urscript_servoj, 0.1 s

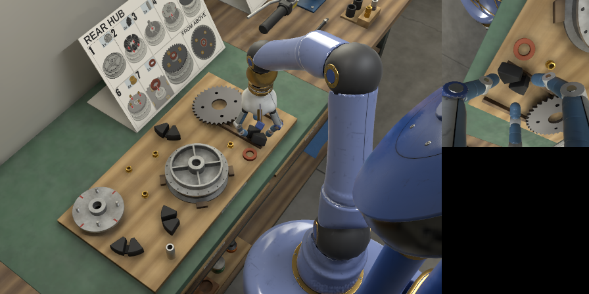R joints 49 20 23 114 -11 48 -28, 412 -199 72, 0 0 -100, 99 13 0, 55, tips 0 -36 147, 31 18 147, -30 17 147. Torso joints 467. Camera -63 538 1157, 37 -46 -80, -77 -63 0
servoj([0.8613, 0.3437, 0.4076, 1.9923, -0.1837, 0.8371, -0.4822])
rq_move(157)
set_thumb([0.000, -0.036, 0.147])
set_index([0.031, 0.018, 0.147])
set_middle([-0.030, 0.017, 0.147])
set_torso([0.467])

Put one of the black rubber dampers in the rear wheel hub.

servoj([0.8495, 0.3634, 0.3853, 2.0054, -0.1895, 0.8040, -0.4248])
set_index([0.031, 0.017, 0.147])
